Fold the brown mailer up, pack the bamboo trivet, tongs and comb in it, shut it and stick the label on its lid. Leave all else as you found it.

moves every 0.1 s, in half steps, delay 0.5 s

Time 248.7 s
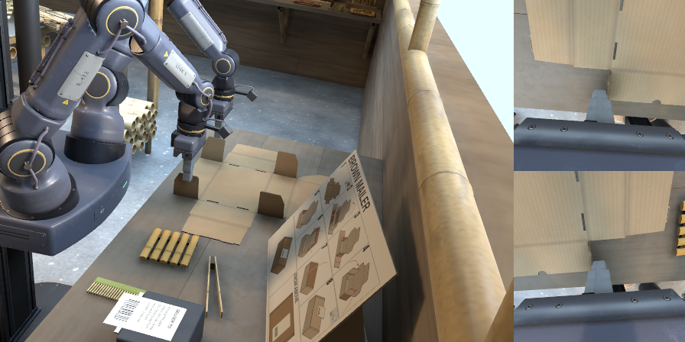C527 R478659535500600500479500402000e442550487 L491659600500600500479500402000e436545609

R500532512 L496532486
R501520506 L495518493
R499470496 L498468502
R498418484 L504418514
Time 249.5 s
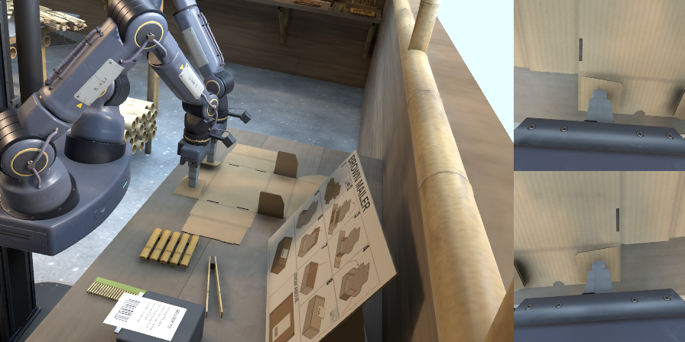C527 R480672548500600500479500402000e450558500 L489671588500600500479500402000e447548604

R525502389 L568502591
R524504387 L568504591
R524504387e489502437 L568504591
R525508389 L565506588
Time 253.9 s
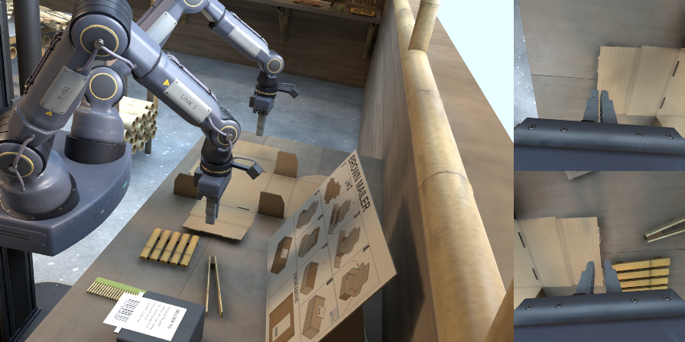C527 R496664497502600508479508403022e443554464 L524663627499600492479492402010e461561616

R503474522 L493472477
R505452523498500500500 L492450473502500500500
R507446535490500501500 L490448461510500497500
R508458543480500505500 L489462455521500495500
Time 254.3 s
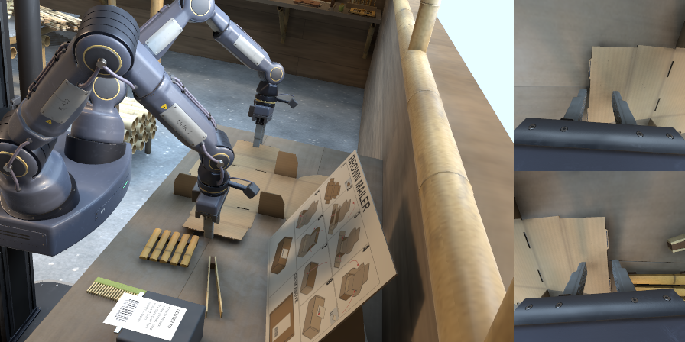C527 R497672500505597524480525405040e447559457 L523671624495597476480476405040e465568621

R509476547469500507500 L489476453533500493500
R506490544463500507500e528504585 L489488455535500493500
R504496528474500504500 L494494471523502495500
L496496486
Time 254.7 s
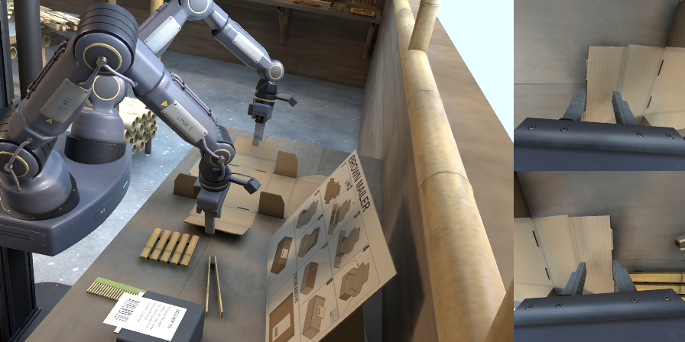C527 R498668503505597524480525405041e445557459 L522667621495597476480475405041e463565620

L497498496504500499500
R498498500500500500500
L497500496500500500500
hold
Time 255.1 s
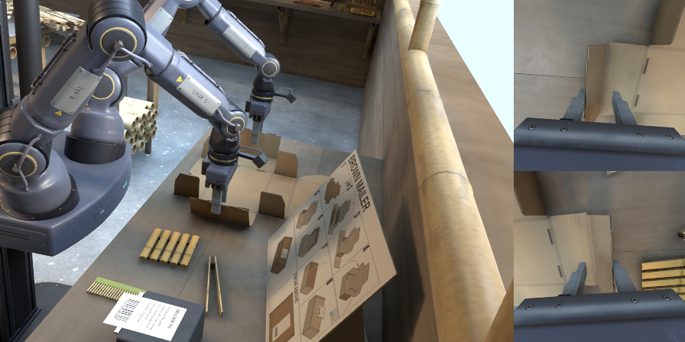C527 R499662511501600505479505402041e448555473 L521662613499600495480495402040e458557610

L498498498
R498500500500500500460 L498498498500500500460
hold
hold
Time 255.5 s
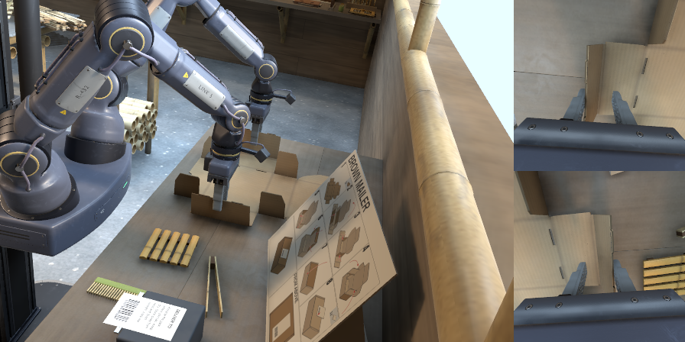C527 R500662513500600500479500402041e449556476 L520661611500600501479501402040e457555608

hold
hold
hold
hold
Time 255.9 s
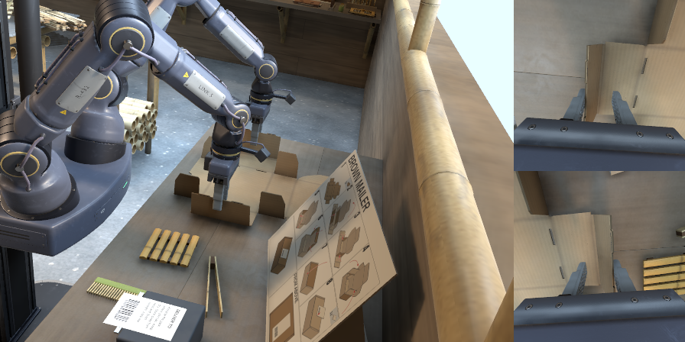C527 R500662513500600500479500402041e449556476 L520661611500600500479500402040e457555608

hold
R498496500 L498496498
R498480502 L497480496
R499462504 L497460492
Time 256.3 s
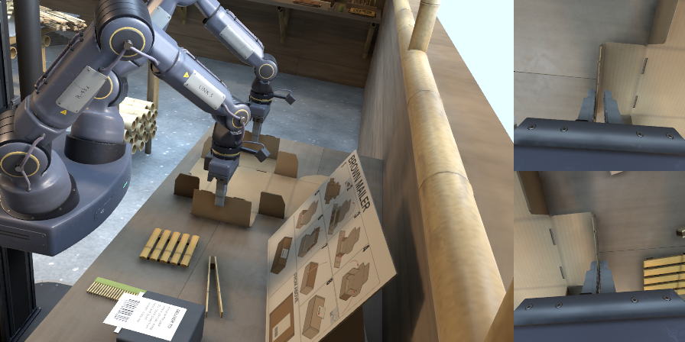C527 R500662513500600500479500402003e449556476 L520661611500600500479500402006e457555608

R502446512 L494446485
R505440523 L492440475
R507440537502500500500 L490440461
R509448545 L489446453
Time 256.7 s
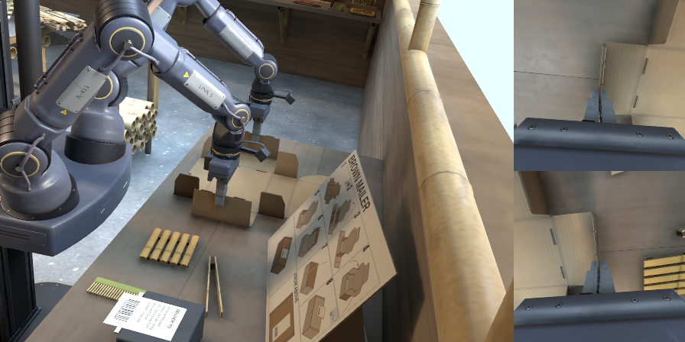C527 R500661513500600500479500402002e449556476 L520661611500600500479500402002e457555608

R510458553 L488458445
R511466561 L485466438
R511478565 L484480434
R511490561 L485490438
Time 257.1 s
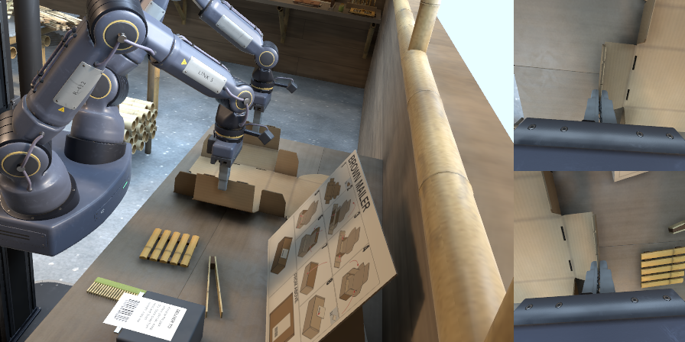C527 R500650517500600499479499402002e445553477 L519650608500600501480501402002e452552607

R506498540 L490496459
R499500510 L496498488
R492504471 L504502528
R487510439 L510510557
